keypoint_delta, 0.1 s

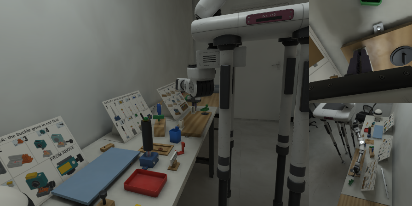R 319 471 1655, -1 100 0, 87 0 -50, 7. Base. Camera 517, -2 23 97, 100 7 0

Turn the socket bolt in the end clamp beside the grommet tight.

R499500500514500503490500497 B500500500
